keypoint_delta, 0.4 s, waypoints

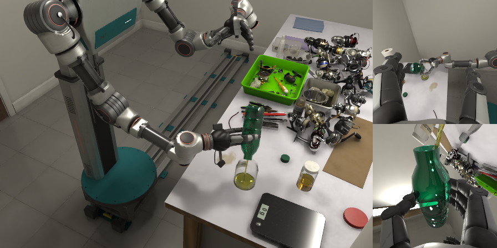R 239 773 827, 97 3 22, -19 64 75, 57, tips 0 -42 145, 23 32 146, 0 33 146, -23 34 146. L 175 550 1092, -24 21 -95, -94 19 28, 126, tips 0 76 145, 23 -74 147, 0 -74 147, -23 -74 147. Camera 953, 1 66 75, 100 -2 0

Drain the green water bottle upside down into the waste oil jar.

R498503487494494486510447483t500521497i500489498m500488498r500488498 L500500500
